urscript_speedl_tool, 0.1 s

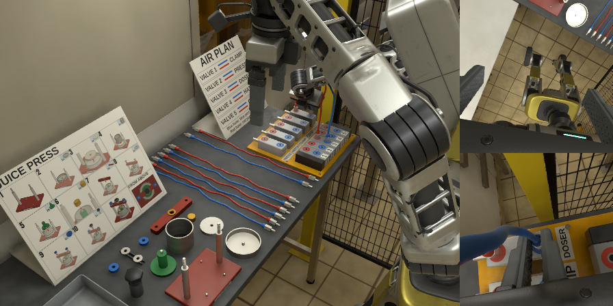R 297 864 1431, 33 78 53, 83 3 -56, 12. L 64 389 666, 0 100 0, 35 0 93, 110. Base. Camera 952, 0 60 80, 100 0 0

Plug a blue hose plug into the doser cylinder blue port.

speedl(in_tool([-0.027, 0.002, 0.034, 0.00, 0.00, 0.00]), a=5) # right
rq_move(255) # right
speedl(in_tool([0.000, 0.000, 0.000, 0.00, 0.00, 0.00]), a=5) # left
rq_move(0) # left
set_base([0.000, 0.000, 0.00])
